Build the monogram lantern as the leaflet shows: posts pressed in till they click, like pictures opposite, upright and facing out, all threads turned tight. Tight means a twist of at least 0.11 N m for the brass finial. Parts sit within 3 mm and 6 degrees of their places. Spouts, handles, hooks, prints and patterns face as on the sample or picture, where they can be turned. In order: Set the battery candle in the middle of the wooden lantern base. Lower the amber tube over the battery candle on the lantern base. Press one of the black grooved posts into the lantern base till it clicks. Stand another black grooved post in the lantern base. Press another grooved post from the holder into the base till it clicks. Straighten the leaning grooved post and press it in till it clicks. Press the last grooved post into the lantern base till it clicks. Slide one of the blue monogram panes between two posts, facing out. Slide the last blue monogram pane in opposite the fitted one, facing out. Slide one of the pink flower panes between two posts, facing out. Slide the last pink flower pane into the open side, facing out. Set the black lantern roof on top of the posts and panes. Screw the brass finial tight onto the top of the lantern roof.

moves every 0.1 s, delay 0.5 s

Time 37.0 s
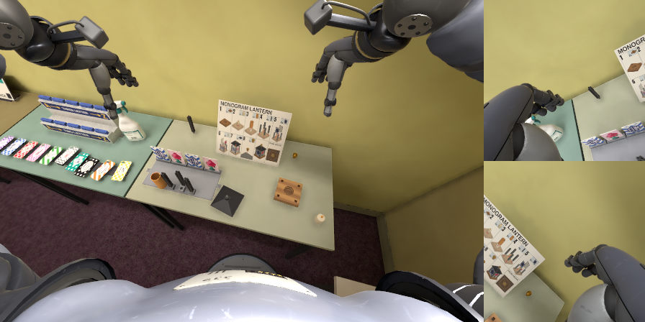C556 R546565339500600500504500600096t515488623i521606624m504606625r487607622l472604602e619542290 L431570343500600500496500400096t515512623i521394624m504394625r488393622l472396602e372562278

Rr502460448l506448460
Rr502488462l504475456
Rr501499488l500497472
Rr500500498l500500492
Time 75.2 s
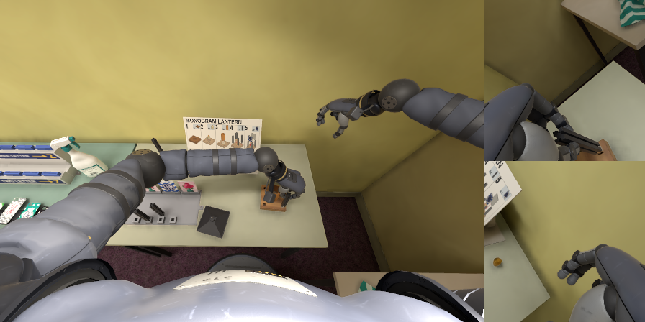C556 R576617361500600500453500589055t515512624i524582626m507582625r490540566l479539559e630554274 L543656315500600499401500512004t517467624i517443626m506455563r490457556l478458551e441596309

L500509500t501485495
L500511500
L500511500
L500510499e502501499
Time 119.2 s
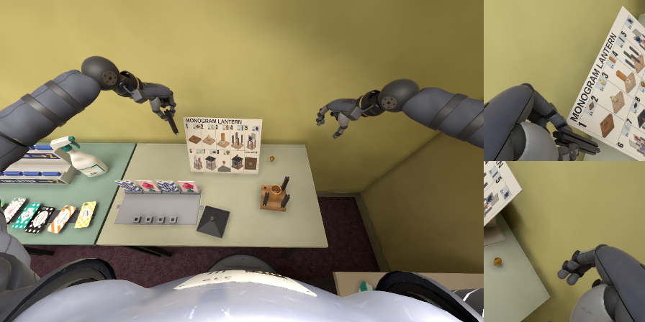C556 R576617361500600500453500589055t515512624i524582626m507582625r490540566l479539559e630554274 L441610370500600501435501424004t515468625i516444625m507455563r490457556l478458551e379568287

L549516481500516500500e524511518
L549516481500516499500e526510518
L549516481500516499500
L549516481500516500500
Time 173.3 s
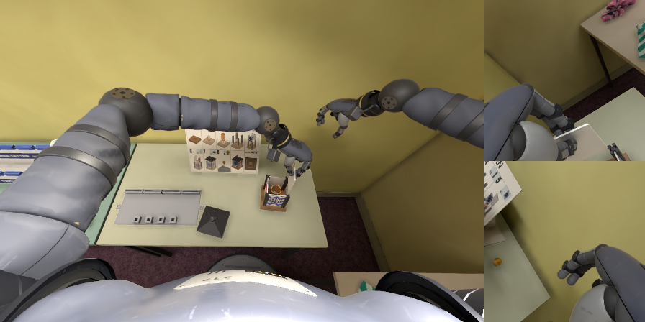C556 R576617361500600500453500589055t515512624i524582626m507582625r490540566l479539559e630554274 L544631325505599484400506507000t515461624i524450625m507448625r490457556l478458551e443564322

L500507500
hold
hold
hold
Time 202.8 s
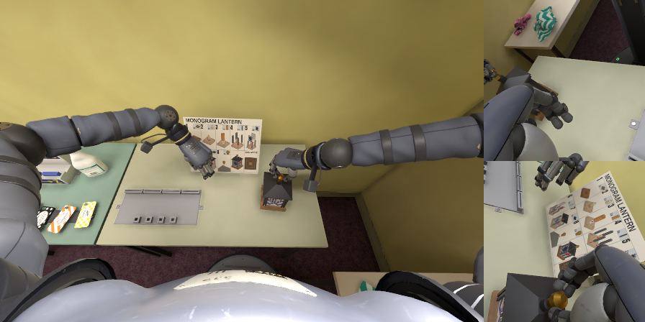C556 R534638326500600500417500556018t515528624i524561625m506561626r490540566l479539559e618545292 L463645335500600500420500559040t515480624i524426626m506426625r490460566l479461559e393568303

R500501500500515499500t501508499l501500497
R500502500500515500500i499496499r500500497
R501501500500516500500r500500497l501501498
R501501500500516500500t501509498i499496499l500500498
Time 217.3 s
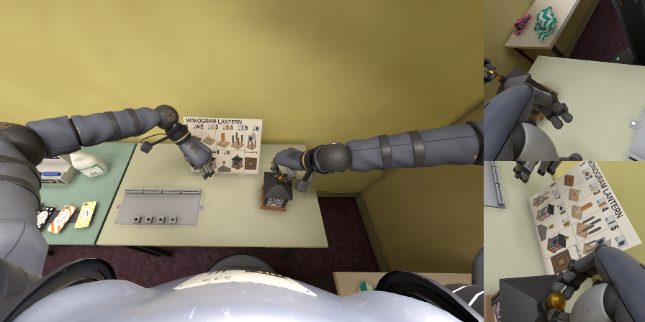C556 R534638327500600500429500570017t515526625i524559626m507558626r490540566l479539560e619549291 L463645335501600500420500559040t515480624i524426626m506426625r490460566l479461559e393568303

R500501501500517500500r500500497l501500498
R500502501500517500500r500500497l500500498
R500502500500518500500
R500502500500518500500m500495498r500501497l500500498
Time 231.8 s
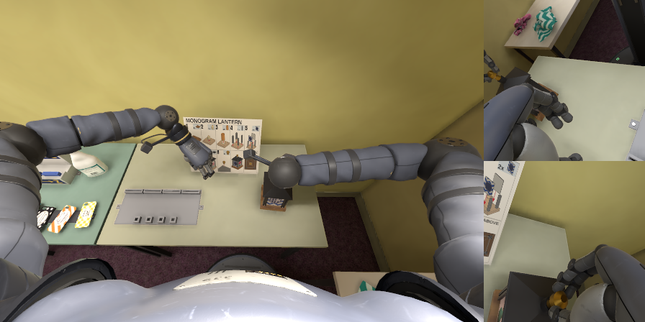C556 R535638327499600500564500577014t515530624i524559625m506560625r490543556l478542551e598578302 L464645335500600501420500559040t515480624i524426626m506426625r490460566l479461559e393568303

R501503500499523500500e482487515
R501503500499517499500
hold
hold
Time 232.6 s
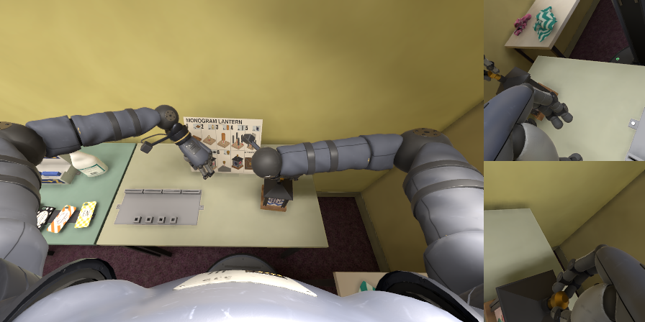C556 R535638326500600501584500554014t512530624i524559625m506561625r490543556l478542551e592576306 L464645335501600500420500559040t515480624i524426626m506426625r490460566l479461559e394568303

R502502499
hold
R502503499499502500500t508519494e499497501
R501503499499510500500e495493504
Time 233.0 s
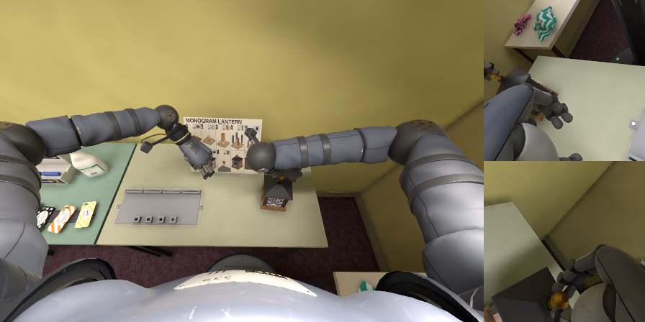C556 R535638327500600501593500536014t512530624i524558625m506561625r490543556l478542551e589573309 L464645335501600500420500559040t515480624i524426626m506426625r490460566l479461559e394567303

R501503499499517500500e491488507
R501502499499512500500
Rt510519494i498491497m500490496
hold
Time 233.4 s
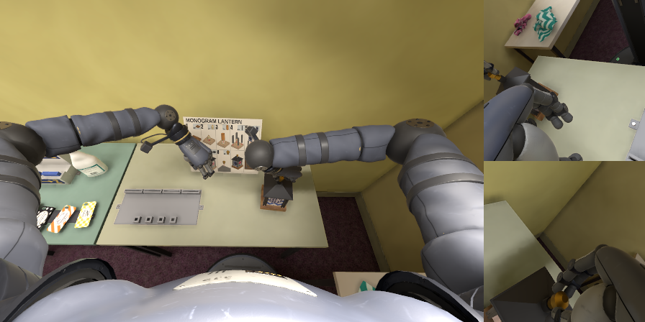C556 R535638326500600501594500534014t512530624i524558625m506561625r490543556l478542551e587573309 L463645335501600500420500559040t515480624i524426626m506426625r490460566l479461559e393568303

hold
R501501499t509515496i498494498m499492497e499497501
R501500499500501500500t503505499i499498499m500497499e499493502
R501499499t500499500i500501500m500501500e498490503
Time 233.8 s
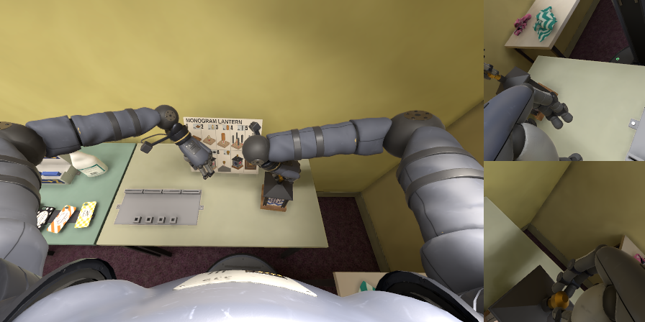C556 R535638326500600500598500518014t511531624i524558625m506561625r490543556l478542551e585569311 L464645335501600500420500559040t515480624i524426626m506426625r490460566l479461559e393568303

R501497499t500498500i500502500m500502500e499489503
R501491500499500500500t500497500i500503500m500503500e498483504
R501484502t500497500i500504500m500505500e498474505
R506474508t502489500i500514500m500512500r500500503l500498504e501461504
R511468516t503482500i500521500m500519500r500499504l500499503e504451501 Le500498500
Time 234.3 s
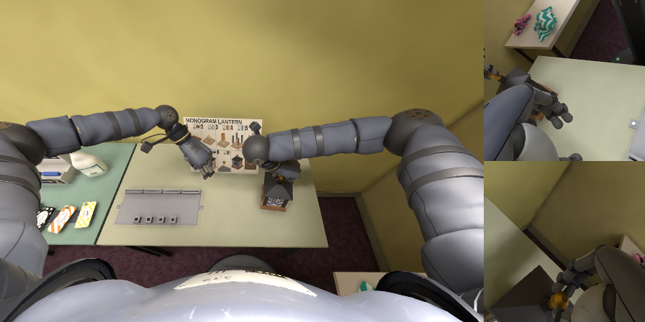C556 R535638326500600501599500517015t511530624i524559625m506561625r490543556l478542551e585568312 L464645335501600500420500559040t515480624i524426626m506426625r490460566l479461559e393568303

R518471525t503486500i499518500m500516500r500498507l501498506e510460497
R522479530t503492500r500499504l501500503e514478494
R519486525r500501503l500500503e513487494
R512492516r500500502l500500502
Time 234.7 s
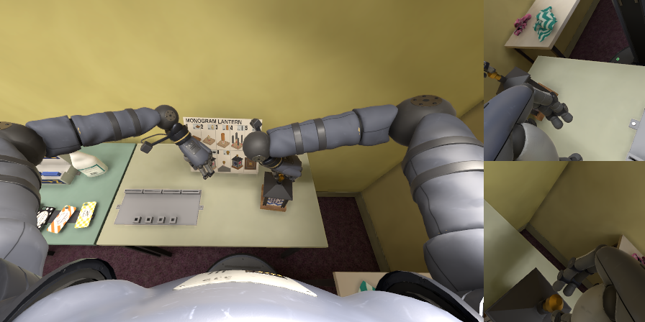C556 R536633327500600500599500517024t510526624i524563625m506566625r490543556l478542551e584556314 L463645335500600500420500559040t515480624i524426626m506426625r490460566l479461559e393567303

R505496507r500500502
hold
Rr500499501l501500501
Rr500499501
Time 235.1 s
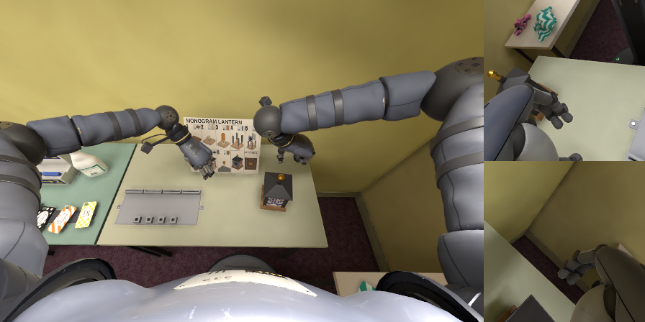C556 R543623336500600500599500517058t514510624i524583625m506584626r490541562l478540556e588545313 L464646335501600500420500559040t515480624i524426626m506426625r490460566l479461559e394568303

Rr500499501
hold
hold
hold
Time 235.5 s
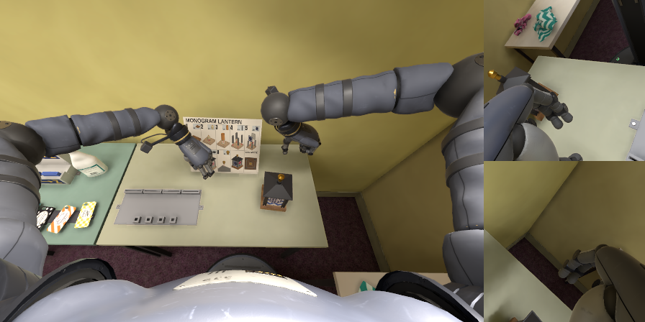C556 R546620341500600500599500517060t515509624i523584625m506584626r490541565l478540558e590542311 L464645335501600500420500559040t515480624i524426626m506426625r490460566l479461559e393567303

hold
hold
hold
hold
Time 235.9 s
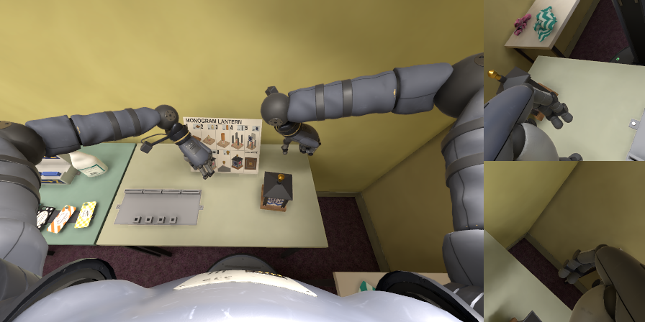C556 R546620341500600500599500517060t515509624i523584625m506584626r490540566l479540559e590542311 L463645335500600500420500559040t515480624i524426626m506426625r490460566l479461559e393567303

hold
hold
hold
hold
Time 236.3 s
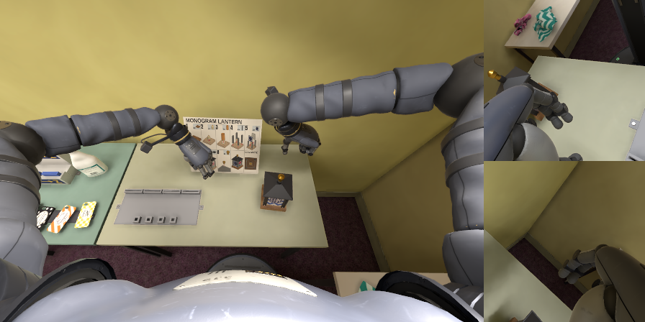C556 R546620341500600500599500517060t515509624i523584625m506584626r490540566l479540559e590542311 L463645335501600500420500559040t515480624i524426626m506426625r490460566l479461559e393567303

hold
hold
hold
hold
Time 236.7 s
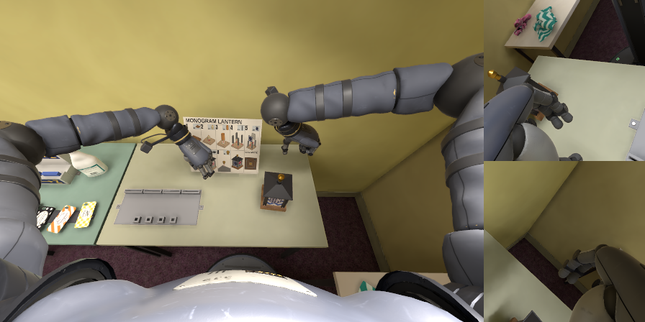C556 R546620341500600500599500517060t515509624i523584625m506584626r490540566l479540559e590542311 L463645335500600500420500559040t515480624i524426626m506426625r490460566l479461559e393567303

done
